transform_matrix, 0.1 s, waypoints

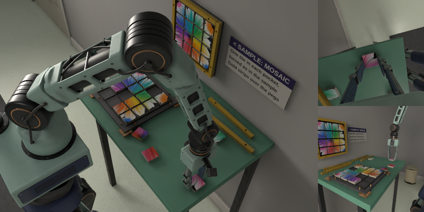R 373 -251 27, 0 0 -100, -100 0 0, 46. Base. Camera -58 -628 1035, 39 53 -75, 80 -60 0
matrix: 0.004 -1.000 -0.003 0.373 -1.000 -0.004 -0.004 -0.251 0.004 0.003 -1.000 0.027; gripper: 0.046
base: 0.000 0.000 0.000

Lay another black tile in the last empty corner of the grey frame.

matrix: -0.010 -1.000 -0.004 0.373 -1.000 0.010 0.000 -0.251 0.000 0.004 -1.000 0.035; gripper: 0.037
